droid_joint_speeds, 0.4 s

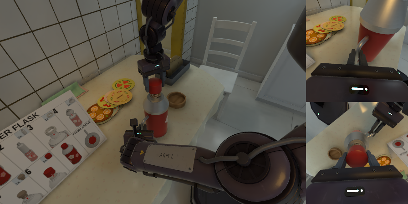R joints 104 13 -124 84 -60 16 -149, 525 -71 298, 0 0 -100, 77 64 0, 59. L joints 49 18 -83 37 -31 41 -155, 570 17 127, 13 -87 -47, -99 -15 0, 11. Torso joints 909. Base. Camera 415 413 689, 17 -70 -70, -98 -20 -4

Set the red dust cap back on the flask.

[-0.14, -0.04, -0.05, -0.08, 0.09, -0.08, -0.01, 0.55, 0.00, 0.00, 0.00, 0.00, 0.00, 0.00, 0.00, 1.00, 0.000, 0.000, 0.000, 0.000]
